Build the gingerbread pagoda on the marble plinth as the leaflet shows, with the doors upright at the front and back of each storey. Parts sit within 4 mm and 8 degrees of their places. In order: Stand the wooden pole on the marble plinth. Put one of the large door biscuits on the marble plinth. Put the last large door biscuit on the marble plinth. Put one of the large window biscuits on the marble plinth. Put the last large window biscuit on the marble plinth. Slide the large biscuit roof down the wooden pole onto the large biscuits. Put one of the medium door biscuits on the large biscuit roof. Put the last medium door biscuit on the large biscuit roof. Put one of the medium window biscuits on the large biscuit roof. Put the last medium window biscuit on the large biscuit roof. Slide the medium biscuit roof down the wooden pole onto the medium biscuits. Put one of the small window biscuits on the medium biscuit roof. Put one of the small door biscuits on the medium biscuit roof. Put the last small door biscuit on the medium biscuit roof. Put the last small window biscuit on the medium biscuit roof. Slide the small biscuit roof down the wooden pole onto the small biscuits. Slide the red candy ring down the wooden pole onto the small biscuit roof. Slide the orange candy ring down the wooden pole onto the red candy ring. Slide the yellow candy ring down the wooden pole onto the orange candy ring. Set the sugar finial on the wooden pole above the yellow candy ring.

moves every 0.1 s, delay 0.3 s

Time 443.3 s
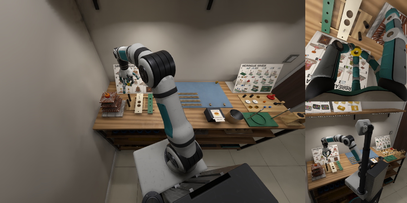C552 R447643405501600502413499549022t500482646i594470644m512516646r489515647l411471645e500553320

R473476489500493500500
R458483484500490500500
R449495483500490500500
R449506483500491500500
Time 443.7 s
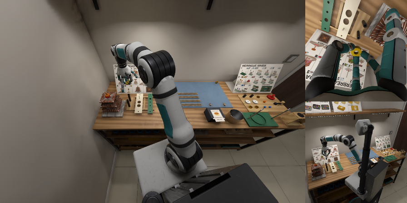C552 R441637402500600502410499544022t500482646i594470644m512516646r489515647l411471645e498553319

R454513485500491500500
R460514488500492500500
R467514490500494501500
R474512491500496501500
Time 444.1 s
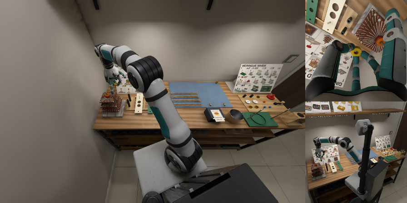C552 R423637396501600502405500533022t500482646i594470644m512516646r489515647l411471645e490557319

R486506494
R496501498
hold
hold
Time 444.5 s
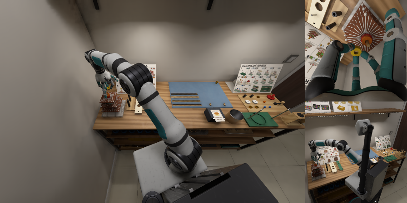C552 R409643393501600502403500525022t500482646i594470644m512516646r489515647l411471645e482564320

hold
R496500492
R491502486500499500500
R490505485
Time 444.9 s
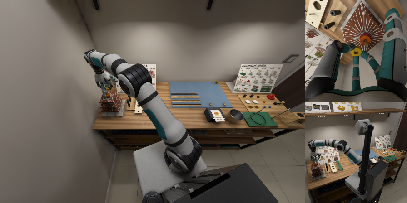C552 R408643393500600502403500525022t500482646i594470644m512516646r489515647l411471645e481565321

R492506488
R496504493500500500500
hold
R501499499
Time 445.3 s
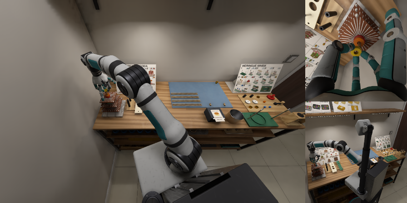C552 R405645388501600502403500524022t500482646i594470644m512516646r489515647l411471645e480565319

hold
hold
R502501499
R502503499
R502504499
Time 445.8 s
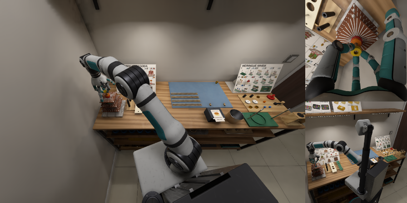C552 R404646387501600502403500524022t500482646i594470644m512516646r489515647l411471645e479565318

R502504499
R502504499
R502504500
R502504500
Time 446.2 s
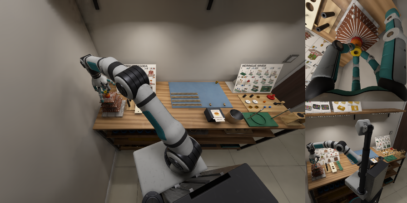C552 R404648387501600502403500524022t500482646i594470644m512516646r489515647l411471645e479565318

R501504500
R501504499
R502504499
R502504499
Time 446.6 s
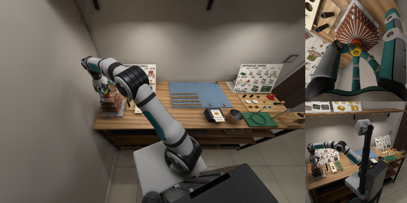C552 R404650387501600502403500524022t500482646i594470644m512516646r489515647l411471645e478566319

R502504499
R502504499
R502504500
hold
